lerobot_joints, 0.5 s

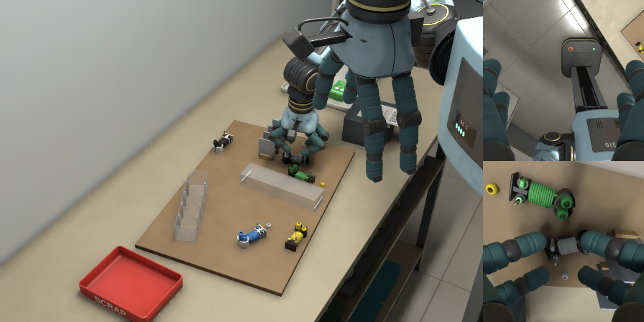R joints 67 111 -110 123 68 -53 55, 228 -476 65, -1 -6 -100, 81 -59 2, 26, tips 18 -21 109, 19 21 109, -19 21 109, -19 -21 109. L joints 155 10 -147 46 -24 115 -72, 463 197 634, 0 0 -100, 0 -100 0, 112, tips 19 66 131, 19 -66 131, -19 -66 131, -19 66 131. Torso joints 776. Base. Camera 766 705 1040, -25 -75 -61, -95 32 0
{"right_j1.pos": 67.5, "right_j2.pos": 110.7, "right_j3.pos": -110.2, "right_j4.pos": 122.5, "right_j5.pos": 68.4, "right_j6.pos": -53.0, "right_j7.pos": 54.9, "right_grip.pos": 23, "right_thumb_x.pos": 18.3, "right_thumb_y.pos": -21.1, "right_thumb_z.pos": 109.0, "right_index_x.pos": 18.6, "right_index_y.pos": 20.9, "right_index_z.pos": 109.2, "right_middle_x.pos": -18.6, "right_middle_y.pos": 20.8, "right_middle_z.pos": 108.8, "right_ring_x.pos": -18.6, "right_ring_y.pos": -20.6, "right_ring_z.pos": 108.8, "left_j1.pos": 155.2, "left_j2.pos": 9.8, "left_j3.pos": -146.5, "left_j4.pos": 46.2, "left_j5.pos": -23.5, "left_j6.pos": 115.3, "left_j7.pos": -72.3, "left_grip.pos": 100, "left_thumb_x.pos": 18.6, "left_thumb_y.pos": 66.1, "left_thumb_z.pos": 131.1, "left_index_x.pos": 18.6, "left_index_y.pos": -66.1, "left_index_z.pos": 131.0, "left_middle_x.pos": -18.6, "left_middle_y.pos": -66.1, "left_middle_z.pos": 131.0, "left_ring_x.pos": -18.6, "left_ring_y.pos": 66.1, "left_ring_z.pos": 131.0, "t1.pos": 776.0, "forward.pos": 0.0, "left.pos": 0.0, "turn_left.pos": 0.0}

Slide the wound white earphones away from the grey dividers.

{"right_j1.pos": 61.6, "right_j2.pos": 115.9, "right_j3.pos": -109.9, "right_j4.pos": 123.8, "right_j5.pos": 57.8, "right_j6.pos": -37.9, "right_j7.pos": 12.8, "right_grip.pos": 24, "right_thumb_x.pos": 18.3, "right_thumb_y.pos": -21.1, "right_thumb_z.pos": 108.9, "right_index_x.pos": 18.6, "right_index_y.pos": 21.5, "right_index_z.pos": 109.1, "right_middle_x.pos": -18.6, "right_middle_y.pos": 21.3, "right_middle_z.pos": 108.7, "right_ring_x.pos": -18.6, "right_ring_y.pos": -21.2, "right_ring_z.pos": 108.7, "left_j1.pos": 155.2, "left_j2.pos": 9.8, "left_j3.pos": -146.5, "left_j4.pos": 46.2, "left_j5.pos": -23.5, "left_j6.pos": 115.2, "left_j7.pos": -72.3, "left_grip.pos": 100, "left_thumb_x.pos": 18.6, "left_thumb_y.pos": 66.1, "left_thumb_z.pos": 131.1, "left_index_x.pos": 18.6, "left_index_y.pos": -66.1, "left_index_z.pos": 131.0, "left_middle_x.pos": -18.6, "left_middle_y.pos": -66.1, "left_middle_z.pos": 131.0, "left_ring_x.pos": -18.6, "left_ring_y.pos": 66.1, "left_ring_z.pos": 131.0, "t1.pos": 776.1, "forward.pos": 0.2, "left.pos": -0.1, "turn_left.pos": 0.0}
